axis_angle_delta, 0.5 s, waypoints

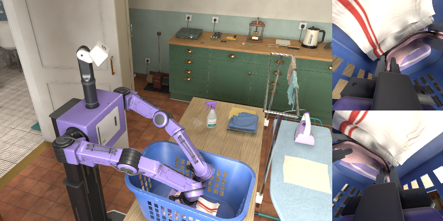R 553 -75 854, -28 5 -96, 64 -74 -22, 17. L 559 48 854, -28 -2 -96, -71 -67 22, 18. Base. Camera 826 -952 2032, -32 79 -53, 93 37 -1

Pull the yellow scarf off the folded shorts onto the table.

right position: 1.5 -0.1 1.5; rotation: -0.06 -1.00 0.01 7.3; gripper: 2.9
left position: 1.5 0.0 1.5; rotation: -0.06 -1.00 -0.01 7.4; gripper: 3.1
base: 0.0 0.0 0.0
